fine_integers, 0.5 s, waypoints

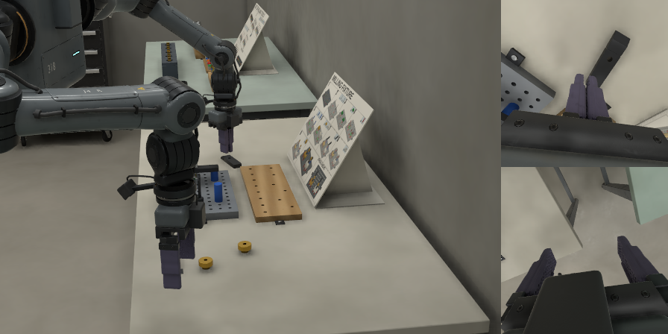R 401 -355 200, 0 0 -100, 0 -100 0, 94. L 306 637 62, 0 -1 -100, 65 76 0, 6. Base. Camera 685 -1424 793, -14 92 -35, 99 14 -2
40102,-35527,19954,31414,-11,-2,9400,30574,63660,6175,10805,29463,-84,618,0,0,0

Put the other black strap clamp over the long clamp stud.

40073,-35497,19961,31415,-11,-6,9400,30778,68004,3961,14804,27715,25,4618,47,14,2
